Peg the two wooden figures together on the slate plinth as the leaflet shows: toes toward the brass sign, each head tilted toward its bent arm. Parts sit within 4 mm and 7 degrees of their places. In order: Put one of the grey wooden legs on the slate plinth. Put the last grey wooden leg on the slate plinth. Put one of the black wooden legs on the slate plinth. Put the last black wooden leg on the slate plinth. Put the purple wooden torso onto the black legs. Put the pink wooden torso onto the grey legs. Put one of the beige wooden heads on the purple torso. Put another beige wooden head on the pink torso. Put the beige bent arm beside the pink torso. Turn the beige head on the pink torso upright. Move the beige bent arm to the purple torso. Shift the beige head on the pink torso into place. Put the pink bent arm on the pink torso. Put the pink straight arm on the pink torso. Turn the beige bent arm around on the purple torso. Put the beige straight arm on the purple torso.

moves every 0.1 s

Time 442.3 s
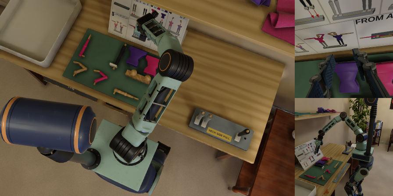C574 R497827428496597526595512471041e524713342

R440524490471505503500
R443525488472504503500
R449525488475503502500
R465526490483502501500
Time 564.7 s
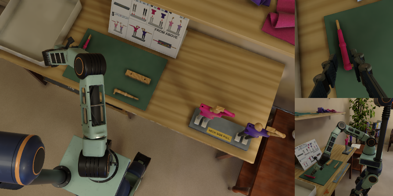C574 R411845418521582553593500462030e452730346

hold
R502506503
R503517509
R504523511
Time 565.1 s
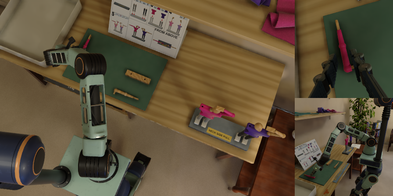C574 R411848420521582553593500462030e451733348

R503523509
R502516506500500500471
R501508503
hold
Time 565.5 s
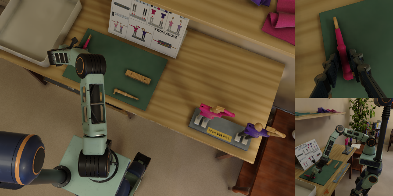C574 R413855423522582553592500462022e450739350

hold
hold
hold
R500493500
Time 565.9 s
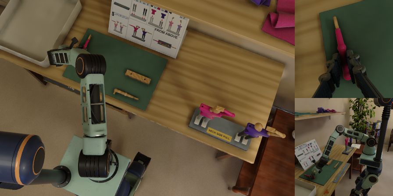C574 R413855423522582553592500462014e450739350

R500480500
R499467501501498504500
R496458503504494512500e533467486
R495453505506491520500
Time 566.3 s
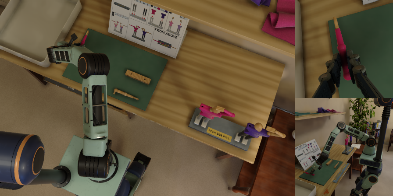C574 R412842423513582556594509466014e457729346

R494451505507489524500
R492452505508487526500
R491453504508486527500e565494477
R493457500508484527500
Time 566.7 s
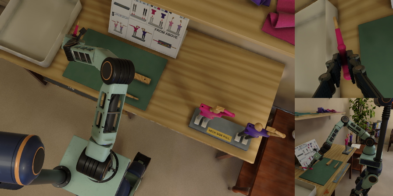C574 R409822424474573564588545486014e481719336

R496459496508483526500
R499462491508481524500
R502467485508479523500
R506474479509477520500
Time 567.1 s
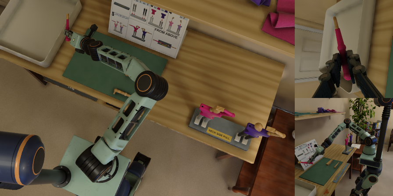C574 R408806420435550557568572514014e509731326

R509480474509476518500
R510487473507478514500
R509494476506482510500
R506498482504487506500
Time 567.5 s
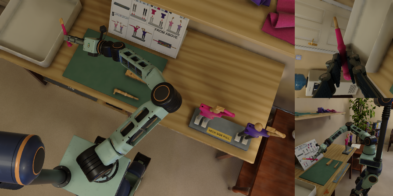C574 R412800408412529536543580541014e521742320

R503500492
hold
hold
hold
B500499500
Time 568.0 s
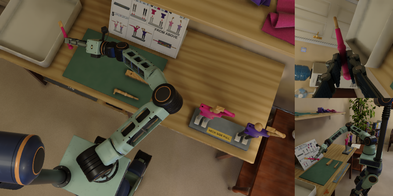C574 R413800406409527532540581544014e521743319

B501497500
B502494500
B502491500
B502488500
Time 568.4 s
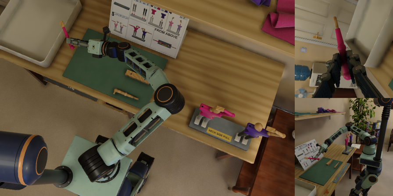C574 R415800406409527532540581543014e523743319

B503485500
B504483500
B505480500
B506477500
